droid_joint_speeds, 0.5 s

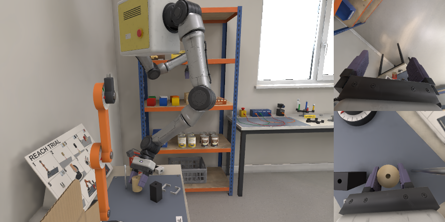R joints -3 23 -115 70 38 -54 70, -236 -200 49, -63 -23 -74, -34 94 0, 40. L joints 41 22 -36 95 43 -115 39, 542 187 455, 0 0 -100, 0 -100 0, 94. Torso joints 673. Base. Camera -658 -903 536, 64 74 -21, 76 -65 -2

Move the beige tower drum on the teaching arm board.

[0.02, 0.33, 0.06, 0.81, -0.25, -0.24, 0.49, 0.67, 0.00, 0.00, 0.00, 0.00, 0.00, 0.00, 0.00, 0.00, 0.001, 0.000, 0.000, 0.000]
